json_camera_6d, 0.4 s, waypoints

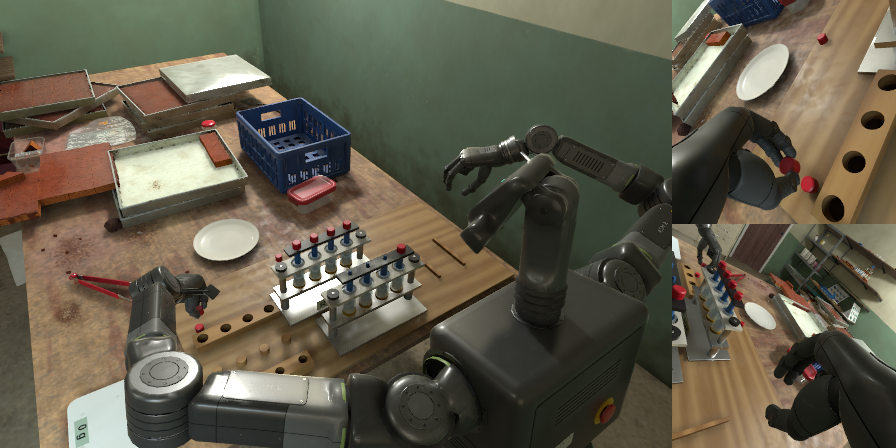R 314 -93 1108, -34 70 63, -92 -37 -9, 30, tips 15 24 124, 23 69 125, 7 69 125, -10 40 66, -21 39 60. L -330 205 1031, -1 76 65, -3 65 -76, 13, tips 16 -34 124, 24 -62 125, 6 -61 125, -10 -40 60, -21 -39 54. Base. Camera 886, 1 -78 -62
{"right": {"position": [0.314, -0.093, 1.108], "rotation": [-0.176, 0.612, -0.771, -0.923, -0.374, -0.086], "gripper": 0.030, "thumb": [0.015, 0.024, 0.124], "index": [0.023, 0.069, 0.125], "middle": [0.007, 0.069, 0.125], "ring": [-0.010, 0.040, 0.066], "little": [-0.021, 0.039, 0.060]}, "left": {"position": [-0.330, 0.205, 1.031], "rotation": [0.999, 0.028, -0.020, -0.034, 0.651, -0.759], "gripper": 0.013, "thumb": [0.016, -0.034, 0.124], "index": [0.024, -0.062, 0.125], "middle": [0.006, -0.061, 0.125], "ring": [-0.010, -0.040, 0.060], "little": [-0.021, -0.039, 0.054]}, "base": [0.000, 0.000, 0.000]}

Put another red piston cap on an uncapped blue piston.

{"right": {"position": [0.314, -0.092, 1.109], "rotation": [-0.176, 0.612, -0.771, -0.923, -0.374, -0.086], "gripper": 0.030, "thumb": [0.015, 0.024, 0.124], "index": [0.023, 0.069, 0.125], "middle": [0.007, 0.069, 0.125], "ring": [-0.010, 0.040, 0.066], "little": [-0.022, 0.039, 0.059]}, "left": {"position": [-0.241, 0.164, 0.998], "rotation": [0.999, 0.025, -0.023, -0.034, 0.649, -0.760], "gripper": 0.000, "thumb": [0.016, -0.047, 0.120], "index": [0.023, -0.055, 0.123], "middle": [0.006, -0.055, 0.123], "ring": [-0.009, -0.041, 0.057], "little": [-0.021, -0.040, 0.052]}, "base": [0.000, 0.000, 0.000]}
